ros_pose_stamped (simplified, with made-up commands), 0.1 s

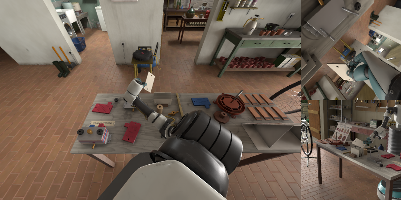R 472 -517 201, -5 -93 -37, 91 11 -41, 0, tips 15 39 124, 24 52 126, 6 54 125, -10 42 56, -22 42 51. Base. Head -50 49. Camera 43 -65 729, 42 -51 -75, -77 -64 0
pose: {position: {x: 0.4722, y: -0.5168, z: 0.2012}, orientation: {x: 0.459, y: 0.688, z: -0.485, w: 0.284}}
gripper: {position: 0.0000}
thumb: {thumb_x: 0.0150, thumb_y: 0.0391, thumb_z: 0.1241}
index: {index_x: 0.0239, index_y: 0.0525, index_z: 0.1258}
middle: {middle_x: 0.0062, middle_y: 0.0536, middle_z: 0.1245}
ring: {ring_x: -0.0100, ring_y: 0.0423, ring_z: 0.0561}
little: {little_x: -0.0218, little_y: 0.0416, little_z: 0.0514}
base: {forward: 0.0000, left: 0.0000, turn_left: 0.000}
head: {pan: -0.877, tilt: 0.850}

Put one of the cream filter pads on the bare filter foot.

pose: {position: {x: 0.4712, y: -0.4917, z: 0.1960}, orientation: {x: 0.334, y: 0.727, z: -0.517, w: 0.304}}
thumb: {thumb_x: 0.0169, thumb_y: 0.0558, thumb_z: 0.1175}
index: {index_x: 0.0214, index_y: 0.0426, index_z: 0.1219}
middle: {middle_x: 0.0054, middle_y: 0.0465, middle_z: 0.1209}
ring: {ring_x: -0.0104, ring_y: 0.0418, ring_z: 0.0565}
little: {little_x: -0.0211, little_y: 0.0408, little_z: 0.0522}
head: {pan: -0.876, tilt: 0.850}
